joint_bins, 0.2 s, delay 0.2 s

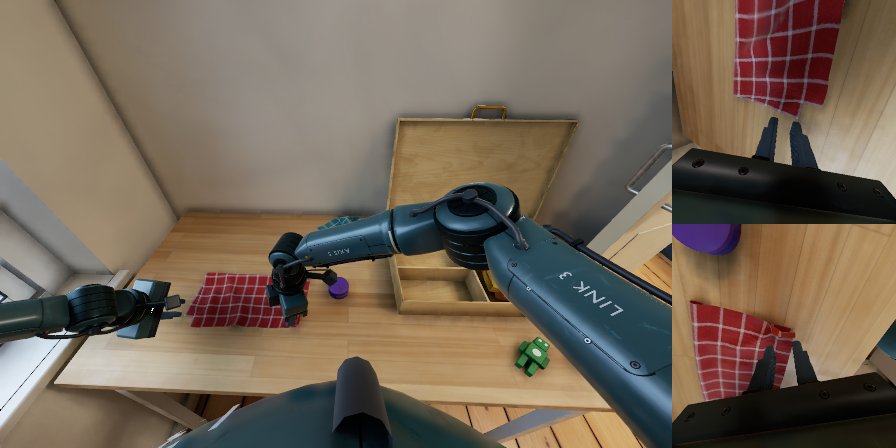R joints 83 -12 -119 69 -80 55 141, 397 137 770, -5 13 -99, -89 -45 -1, 24. L joints 80 84 -123 111 -143 29 -32, 399 413 765, 50 -3 -87, -86 5 -50, 18. Torso joints 385. Base. Head 4 42. Camera 113 6 1320, 74 5 -67, 7 -100 0

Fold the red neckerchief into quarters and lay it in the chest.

133 131 130 134 129 130 130 69 129 136 129 135 130 130 121 43 128 128 128 128 128 128
